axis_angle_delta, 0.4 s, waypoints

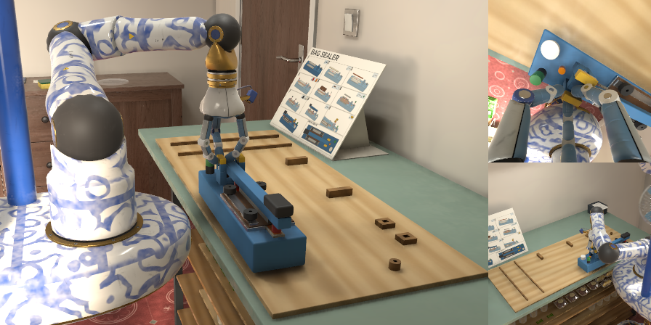R 332 151 126, 0 -2 -100, -3 -100 2, 18, tips 0 -19 144, 12 5 144, -19 7 145. Base. Camera 17 -850 470, 32 89 -32, 94 -34 2

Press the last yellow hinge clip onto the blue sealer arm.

gripper: 4.0; thumb: 0.0 -0.6 0.2; index: 1.9 1.3 0.3; middle: -0.4 0.5 0.2
base: 0.0 0.0 0.0
